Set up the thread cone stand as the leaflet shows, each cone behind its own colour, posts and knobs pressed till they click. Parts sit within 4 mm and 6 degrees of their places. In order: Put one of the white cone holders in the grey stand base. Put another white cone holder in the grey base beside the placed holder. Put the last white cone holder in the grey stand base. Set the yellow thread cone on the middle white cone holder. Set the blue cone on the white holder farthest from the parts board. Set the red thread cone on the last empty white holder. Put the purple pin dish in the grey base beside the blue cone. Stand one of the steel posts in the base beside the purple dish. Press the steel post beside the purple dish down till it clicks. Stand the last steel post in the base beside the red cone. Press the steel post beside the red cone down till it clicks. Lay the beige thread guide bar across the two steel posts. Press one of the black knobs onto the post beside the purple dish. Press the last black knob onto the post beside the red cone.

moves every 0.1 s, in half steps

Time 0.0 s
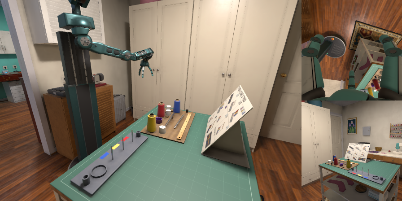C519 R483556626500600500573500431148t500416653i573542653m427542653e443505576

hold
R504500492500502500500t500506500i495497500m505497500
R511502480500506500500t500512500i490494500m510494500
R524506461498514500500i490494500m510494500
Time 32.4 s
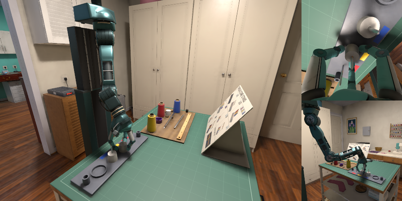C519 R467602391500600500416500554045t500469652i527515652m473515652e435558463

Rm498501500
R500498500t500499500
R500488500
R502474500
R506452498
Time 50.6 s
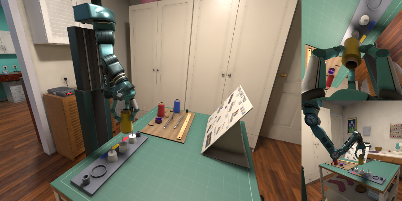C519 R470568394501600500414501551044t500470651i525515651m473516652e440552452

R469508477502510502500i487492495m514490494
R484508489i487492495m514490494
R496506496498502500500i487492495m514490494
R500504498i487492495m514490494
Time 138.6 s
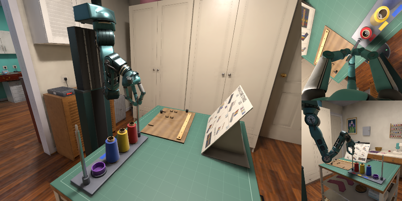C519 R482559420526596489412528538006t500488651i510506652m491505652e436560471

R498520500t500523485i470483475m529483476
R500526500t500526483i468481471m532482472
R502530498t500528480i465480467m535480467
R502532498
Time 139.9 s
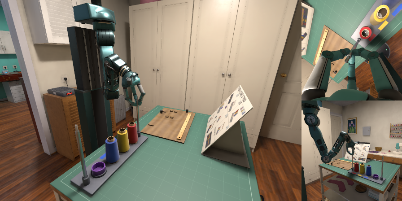C519 R481560420525596489412527538005t500486651i508505650m493504650e435561471

hold
R502498498t500525484i470483475m530483475
Rt500516491i478487485m521488485
Rt500489504i506504504m493504504
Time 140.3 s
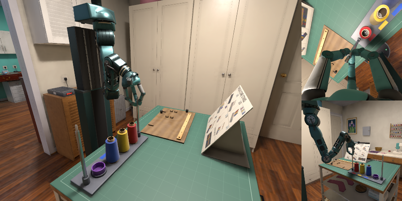C519 R481560420525596490412527538006t500486652i509505651m493504650e436561471

Rt500454507i538522509m461523509
Rt500434502i556532504m443533505
Rt500447499i551529501m443533499
R502500500t500470495i532518496
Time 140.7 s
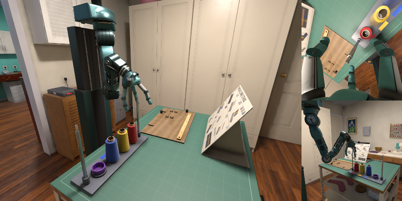C519 R482560420525596489412527538127t500424656i559534657m439535657e436561471

Rt500487496i519511494m482510494
hold
hold
Rt500498499
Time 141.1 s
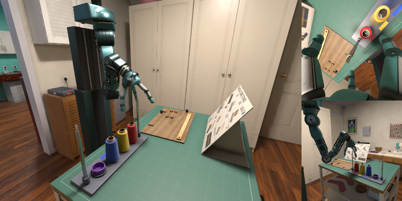C519 R482560420525596489412528538148t500415653i573542653m428542653e436561471

R500498500t500506500i498499500m502499500
R500488500t500512500i493496500m507496500
R500474498t500512500i490494500m510494500
R502456496498498502500t500510500i491495500m510494500
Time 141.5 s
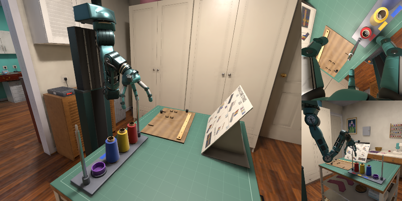C519 R482556420525596489412528538131t500427653i565537653m436537653e437560469

R506442494496496504500t500506499i491495499m509495499
R514442489492490506500t500505500i491495500m509495500
R523450481488484508500t500504500i490494500m510494500
R533462475484478511500t500506500i490494500m511494500
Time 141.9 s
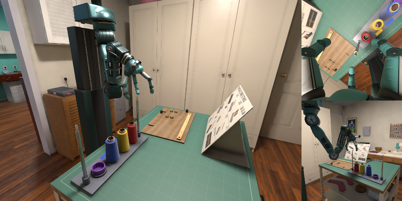C519 R485545416522596484407526528111t500433653i554531653m447531653e443554457

R541472474479474513500t500507500i490494500m510494500
R545480474477472515500t500508500i490494500m510494500
R545486472477472515500t500508500i490494500m510494499
R543492472479472515500t500508500i490494497m510494496
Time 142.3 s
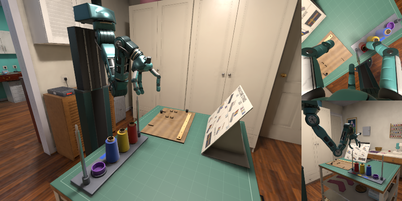C519 R494541410515595473402517505086t500443653i542524653m459524652e452549452

R541500472479472517500t500508500i490494492m510494491
R539506474477472517500t500509500i490494488m511494487
R539508476477472517500t500511498i492496489m504498493
R541508478479472517500t500512493m503498493
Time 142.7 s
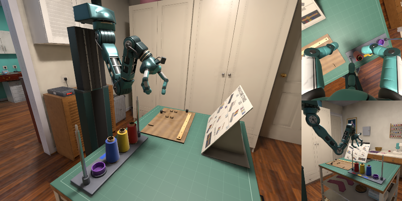C519 R502542404510592461402503483060t500454652i530517640m470518641e458546451

R543508480479472517500t500512489i497498495m502499496
R543508482479472517500t500511486
R543508484479470517500t500511494i493496495m507496496
R545508488481470515500t500499501i500500499m500500499
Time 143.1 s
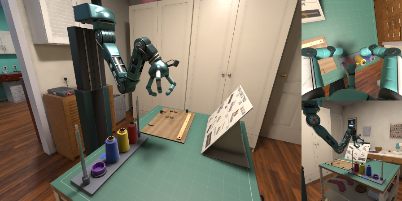C519 R511544400508586450408487463044t500469639i526515636m474515636e463544452

R546508490481470515500t500499499
R546508494481470515500t500502497i497498499m503498498
R548508496481468515500t500502495i502501501m499501501
R548506498481468515500
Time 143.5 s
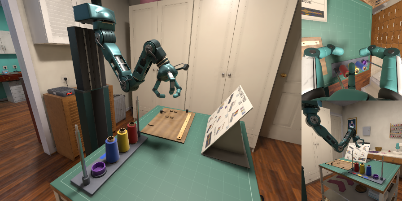C519 R521545398510580441421471447044t500469637i526515636m474515636e468542454

R548506500483468515500
R550508504483468515500
R550508506483468515500m499500500
R550508510483468513500
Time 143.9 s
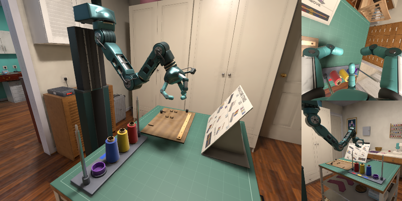C519 R532547399516574434439455435048t500468637i528516637m472516637e473540456

R550510512485468513500
R549510514485468513500
R549508516485466513500
R549510520485466515500
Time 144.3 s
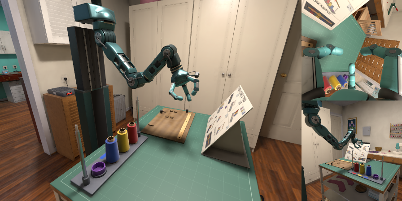C519 R543548402525569432461443428048t500468637i528516637m472516637e477538458

R547512522485466515500
R547512524485466513500
R547510526487466514500
R545512530487466514500
